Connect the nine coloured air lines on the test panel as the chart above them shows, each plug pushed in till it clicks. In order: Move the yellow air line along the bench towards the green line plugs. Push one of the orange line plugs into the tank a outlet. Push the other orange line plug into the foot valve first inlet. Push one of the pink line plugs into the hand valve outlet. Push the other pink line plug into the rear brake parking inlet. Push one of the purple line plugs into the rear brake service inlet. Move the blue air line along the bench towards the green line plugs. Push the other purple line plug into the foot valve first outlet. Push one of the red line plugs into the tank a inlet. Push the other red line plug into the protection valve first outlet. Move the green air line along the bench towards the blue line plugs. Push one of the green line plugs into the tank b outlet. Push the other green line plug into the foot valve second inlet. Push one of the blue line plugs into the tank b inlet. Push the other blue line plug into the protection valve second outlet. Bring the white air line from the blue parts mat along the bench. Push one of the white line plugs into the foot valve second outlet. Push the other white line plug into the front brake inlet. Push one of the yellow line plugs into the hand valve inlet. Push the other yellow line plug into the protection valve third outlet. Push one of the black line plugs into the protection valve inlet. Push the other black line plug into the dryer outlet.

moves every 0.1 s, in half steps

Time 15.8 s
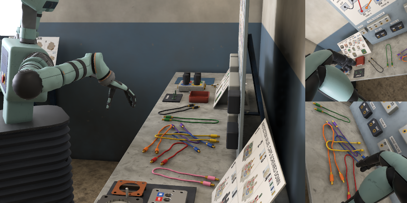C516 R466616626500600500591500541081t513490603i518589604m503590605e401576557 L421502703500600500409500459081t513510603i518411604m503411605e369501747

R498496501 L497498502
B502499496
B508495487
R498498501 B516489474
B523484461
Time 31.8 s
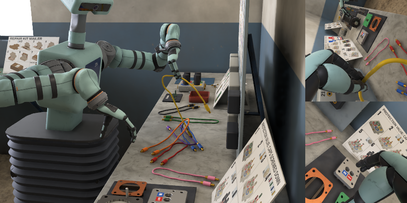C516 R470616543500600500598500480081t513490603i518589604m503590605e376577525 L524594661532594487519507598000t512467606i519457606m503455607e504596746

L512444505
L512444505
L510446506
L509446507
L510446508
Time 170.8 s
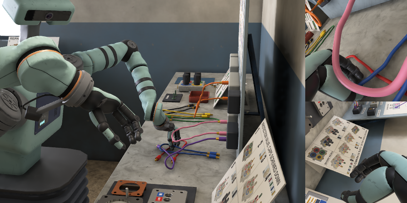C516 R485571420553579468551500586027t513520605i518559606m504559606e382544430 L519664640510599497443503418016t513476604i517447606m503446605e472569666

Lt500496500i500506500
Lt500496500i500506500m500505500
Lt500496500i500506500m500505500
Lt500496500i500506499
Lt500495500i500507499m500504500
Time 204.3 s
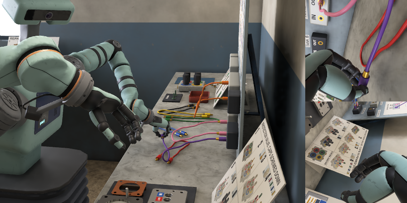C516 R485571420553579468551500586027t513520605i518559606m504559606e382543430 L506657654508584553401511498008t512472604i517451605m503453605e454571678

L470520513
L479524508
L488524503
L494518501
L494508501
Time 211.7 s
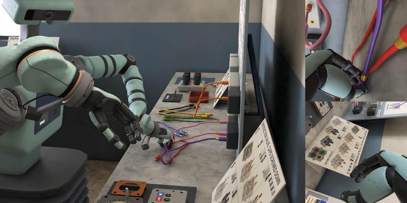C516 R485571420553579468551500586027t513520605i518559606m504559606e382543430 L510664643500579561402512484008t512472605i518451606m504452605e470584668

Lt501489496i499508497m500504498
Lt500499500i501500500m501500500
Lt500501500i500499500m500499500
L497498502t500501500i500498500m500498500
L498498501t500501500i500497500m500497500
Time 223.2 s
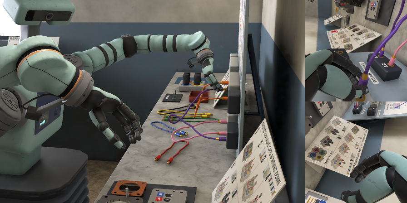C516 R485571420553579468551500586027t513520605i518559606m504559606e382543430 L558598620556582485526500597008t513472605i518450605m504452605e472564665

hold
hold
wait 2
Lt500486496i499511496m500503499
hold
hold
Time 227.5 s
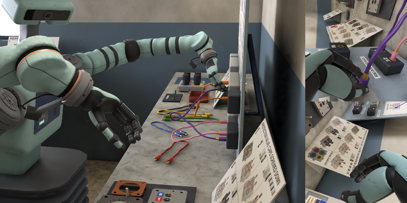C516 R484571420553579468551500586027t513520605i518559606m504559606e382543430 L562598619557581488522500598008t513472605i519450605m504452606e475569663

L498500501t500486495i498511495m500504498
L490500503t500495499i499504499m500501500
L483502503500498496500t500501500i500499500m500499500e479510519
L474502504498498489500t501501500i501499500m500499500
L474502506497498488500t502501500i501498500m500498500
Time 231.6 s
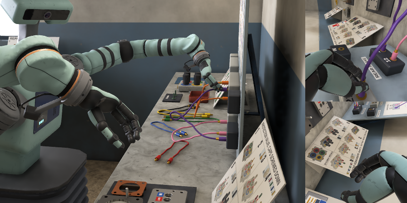C516 R484570420553579468551500586027t513520605i518559606m504559606e382543430 L559598620565575487520500598004t515468605i519452606m504451606e469570668

L513500499
L513500499
L510500501
L510498501
hold
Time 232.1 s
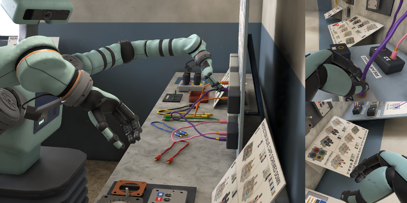C516 R484571420553579468551500586027t513520605i518559606m504559606e382543430 L560598620564575487520500598004t516468605i519452606m504451606e470571668

L512500500
hold
hold
L506500499
L501500497
L496498498
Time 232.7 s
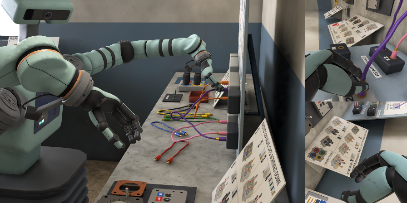C516 R485571420553579468551500586027t513520605i518559606m504559606e382543430 L560598620565575487519500598004t515468605i519452606m504451606e470571668

L492498498
hold
hold
hold
Lt500486495i498509497m500504498
Lt499496498i499501499m500498499
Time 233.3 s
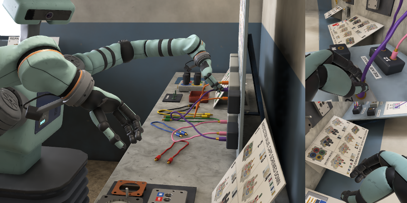C516 R485571420553579468551500586027t513520605i518559606m504559606e382543430 L559599620565575487519500598004t514469605i519452606m503451606e469570669

Lt499508499i500492499m500492499
Lt499512499i500489499m500490500
Lt499512499i500488499
Lt499508500i499494500
Lt500503500
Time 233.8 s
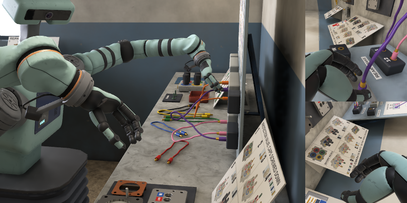C516 R485571420553579468551500586027t513520605i518559606m504559606e381543430 L559599619565575487519500598028t513481604i518440605m503441605e468570669

hold
L493492504t500499500
L486482511
L470466520500498500500
L451448531500494500500
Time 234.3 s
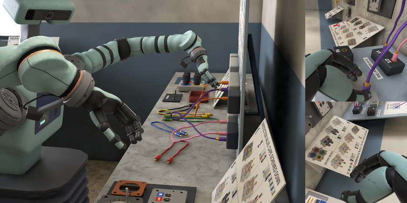C516 R485571420553579468551500586027t513520605i518559606m504559606e381543430 L555594623565575488518500598027t513481604i518441605m503441605e465568671

L438440544501486502500
L433440551500480504500
L433442556500476504500
L436444561500476504500
L441446558499476505500
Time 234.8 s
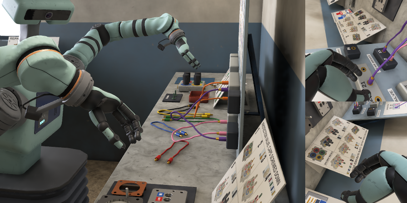C516 R484571420553579468551500586027t513520605i518559606m504559606e382543430 L537578638564577502497500600027t513481604i518441605m503441605e444555678

L449450551499476505500
L460460538499482503500
L473474525499490503500
L485486514499494503500
L494492506
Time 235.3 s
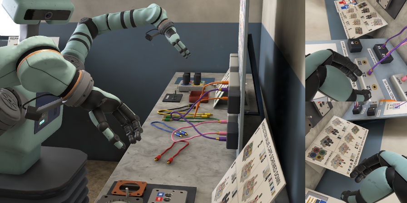C516 R484571420553579468551500586027t513520605i518559606m504559606e382543430 L529571646561578509485500599027t513481604i518441605m503441605e431548679

L497496502
hold
hold
R497498502
R503502510498496501500
R514508524498490504500
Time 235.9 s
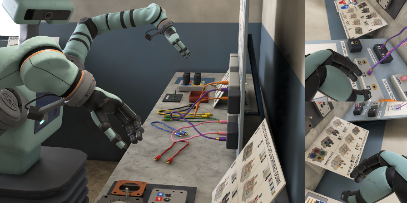C516 R486571422553579469549501587027t513520605i518559606m504559606e382544429 L529571646561579509485500599027t513481604i518441605m503441605e431548679

R521516536497486507500
R523520542497484507500
R523520542499484505500
R516520535499486503500e535550477
R507518519e525570476
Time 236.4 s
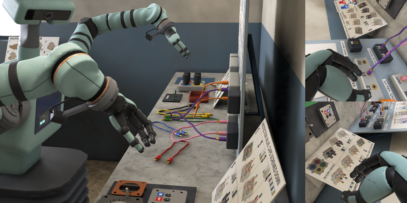C516 R492578432552581474537506593027t513520605i518559606m504559606e391554423 L529571646561579509485500599027t513481604i518441605m503441605e431548679

R495514499501502497500e513584476
R484508477503510493500e500584481
R476506463503514493500e488572488
R472504456503518493500e484562493
R473500458503518493500e485546498 Le504506502
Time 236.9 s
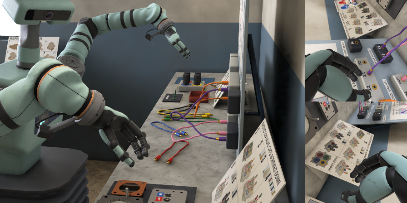C516 R487580423553579470548501588027t513520605i518559606m504559606e391576419 L529570646561579509485500599027t513481604i518441605m503441605e431548679

R478498471501512497500e488526500
R487498487500506500500
hold
hold
hold
R498496501
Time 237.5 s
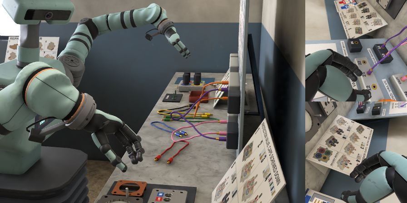C516 R485581420552579468552500586027t513520605i518559606m504559606e389580419 L529571646561579509485500599027t513481604i518441605m503441605e431549679

hold
B500504500
B500509500
B500513500
B500518500
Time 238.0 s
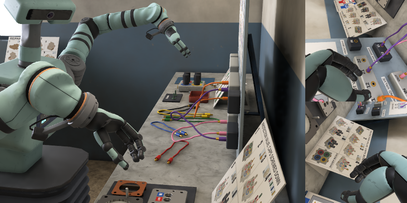C516 R486581424553579468552500586027t513520605i518559606m504559606e390579422 L530570649561579510485500599027t513481604i518441605m503441605e432549682

B500523500
B500527500
B500531500
B500535500
B500539500
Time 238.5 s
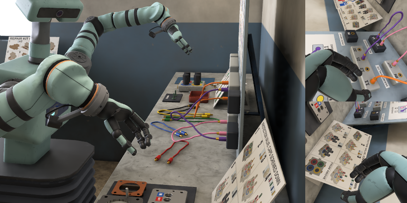C516 R489581441553579468552500586027t513520605i518559606m504559606e393579438 L533570666561579510485500599027t513481604i518441605m503441605e435549698

B500544500
B500547500
B500550500
B500554500
B500558500
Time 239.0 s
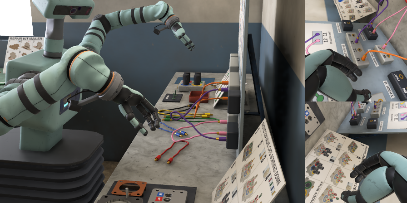C516 R495581468553579468552500586027t513520605i518559606m504559606e398579464 L539570694561579510485500599027t513481604i518441605m503441605e440549724

B499560500
B499562500
B500565500
B500567500
B500569500
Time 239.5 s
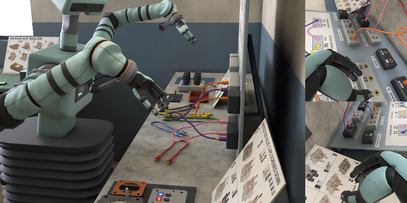C516 R501581503553579468552500586027t513520605i518559606m504559606e405579499 L545571729561579510485500599027t513481604i518441605m503441605e447549759

B500571500
B500572500
B500573500
B500573500
B500573500
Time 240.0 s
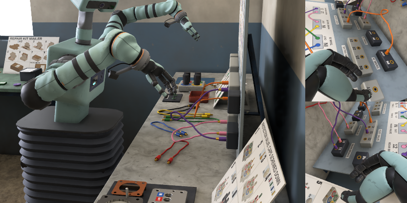C516 R509581543553579468552500586027t513520605i518559606m504559606e413579538 L553571769561579509485500599027t513481604i518441605m503441605e455549798

B500574500
B500574500
B499572500
B499572500
B500571500
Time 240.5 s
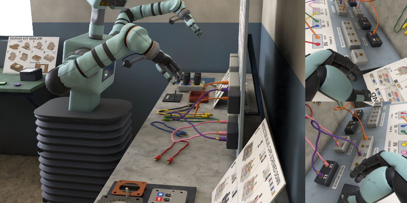C516 R517581583553579468552500586027t513520605i518559606m504559606e420579578 L561571809561579509485500599027t513481604i518441605m503441605e463549838

B500569500
B500567500
B500566500
B500563500
B500561500
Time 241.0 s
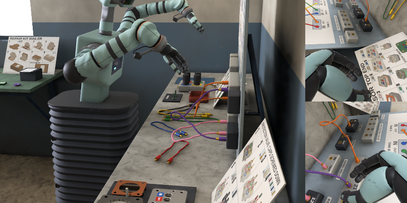C516 R524581619553579468552500586027t513520605i518559606m504559606e428579614 L568571845561579509485500599027t513481604i518441605m503441605e470549874

B500558500
B500555500
B500552500
B500548500
B500544500
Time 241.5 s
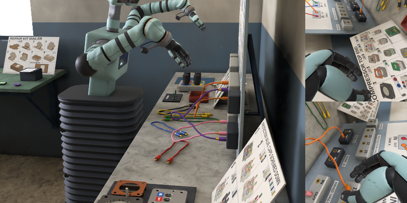C516 R530580648552579468552500586027t513520605i518559606m504559606e433579644 L574571874561579509485500599027t513481604i518441605m503441605e476549904

B500540500
B499537500
B499532500
B500528500
B500524500
